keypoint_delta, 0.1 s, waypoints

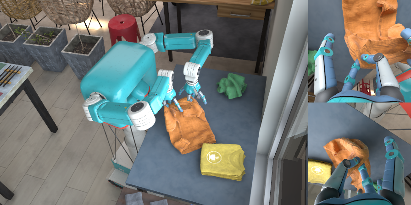R -57 1163 1029, 0 100 6, 61 -4 79, 0, tips 0 -9 126, 75 0 122, 0 4 127, -81 0 120. L 71 1164 1060, -1 100 4, -50 3 -86, 0, tips 0 13 121, 75 0 122, 0 0 123, -75 0 122. Base. Camera 1369, -9 74 67, 99 12 0

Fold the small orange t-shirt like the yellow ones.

R511497536497499510502499505t500538468i500500500m500450447r497500498 L517497510498499509504499504t500473479i500500500m500538454r500500500 B500500500
